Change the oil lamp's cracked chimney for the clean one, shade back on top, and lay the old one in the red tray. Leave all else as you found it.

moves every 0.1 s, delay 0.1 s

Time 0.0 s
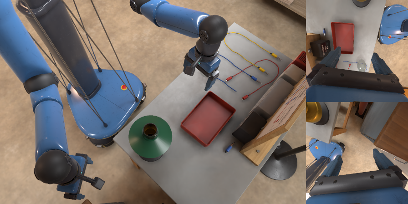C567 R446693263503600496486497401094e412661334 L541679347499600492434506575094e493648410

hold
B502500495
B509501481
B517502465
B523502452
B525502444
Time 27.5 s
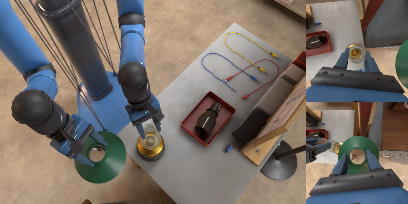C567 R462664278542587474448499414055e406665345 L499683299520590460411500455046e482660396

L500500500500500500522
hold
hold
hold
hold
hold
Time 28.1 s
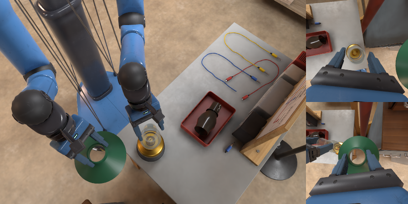C567 R462664278542587474448499414055e406665345 L499683299520590461411500455068e482660396

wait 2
L498491504
R501499501 L496482510
R508499505500498500500 L496476520500499500500
R517498511500495500500 L498475530500498500505
R529498517500491500500 L503484540500497500500
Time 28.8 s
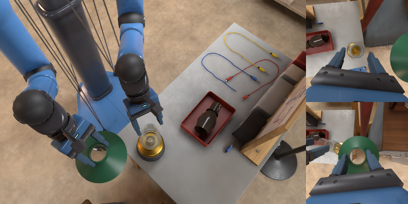C567 R464664279543587475450499413055e408665345 L498675305520590460411500454068e482661399

R538498522500489500500 L508494546500496500508
R542497525500488499500 L511499549501495500500
R542497526500487499500 L511500549501495500511
R542497525500487500500 L510501547500495500500
R540498524501488500500 L509501544501495500500
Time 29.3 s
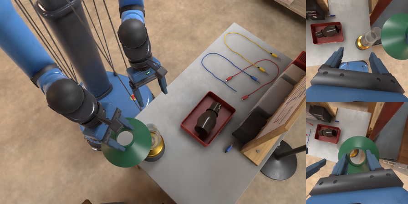C567 R486663292547587485470499405055e416664342 L502672330523589462415499447079e481666420

R533504520501490499500 L507500535501496500500
R524512514500492499500 L505500523
R512516507 L503500511
R502517502 L501500503
R499511499
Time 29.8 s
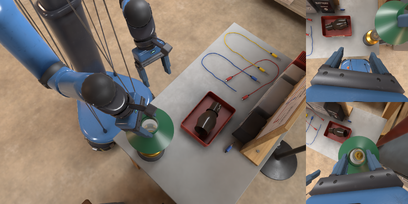C567 R499668300549587492484500401055e418663344 L505672344525590463418499443079e480666429

hold
hold
hold
hold
hold
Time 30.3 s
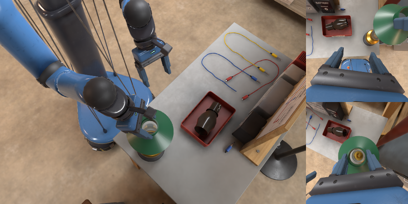C567 R499670300549587492484500401055e417664344 L505672344525590463418500443079e480666429

R500506501
R500513501
R500515501
R500515501
R500516501
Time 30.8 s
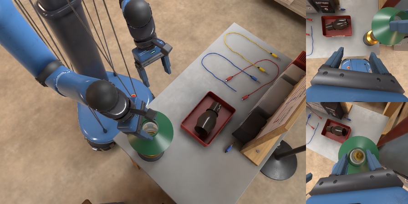C567 R499676300549587492484500401055e414664346 L505672344525590463418500443079e480666429

R500517500
R499518500
R499518500
R500514500
R500510501
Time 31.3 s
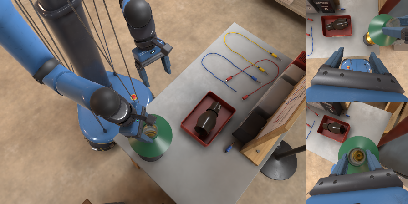C567 R499685300549587492484500401055e411665349 L505672344525590463418500443079e480666429

R500505501
hold
hold
R500500500500500500519
hold
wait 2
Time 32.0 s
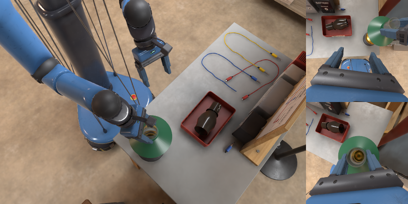C567 R499688300549587492484500401056e411665349 L505672344525590463418500443079e480666429

hold
hold
R499498500
R495492501
R490484502
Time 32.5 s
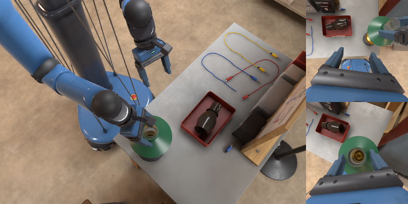C567 R499686300549587492484500401074e410665349 L505672344525590463418500443079e480666429

R485476503
R481471505500500500504
R475473510500500499500
R469478515500500497508
R465483519500500497500
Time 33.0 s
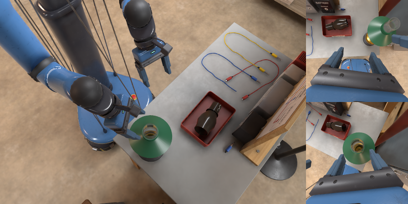C567 R486673304551585491484500401082e405666353 L505672344525590463418500443079e480666429

R466487521499499497500
R474491517500499497500
R483494511500500498500
R492497505
R498500501500500500503
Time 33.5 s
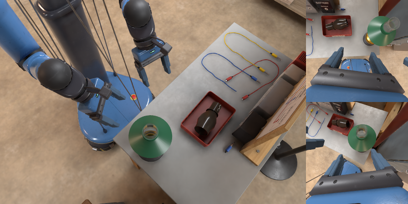C567 R474668312555583491484500401082e395666362 L505672344525590463418500443079e480666429

hold
hold
hold
hold
hold
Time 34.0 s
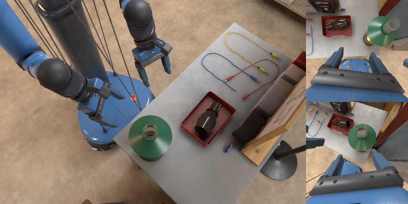C567 R474668312555583491484500401085e395666362 L505672344525590463418500443079e480666429

hold
L500500500
hold
hold
hold
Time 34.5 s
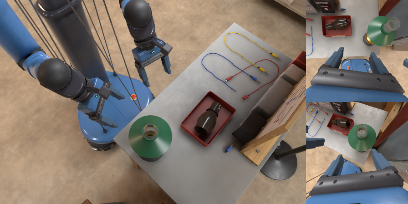C567 R474668312555583491484500401085e395666362 L505672344525590463418500443079e480666429

hold
hold
hold
hold
hold
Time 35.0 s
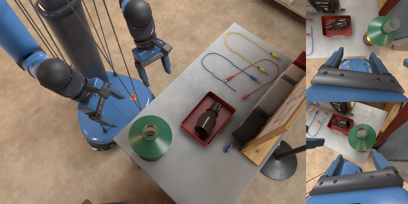C567 R474668312555583491484500401085e395666362 L505672344525590463418500443079e480666429

done
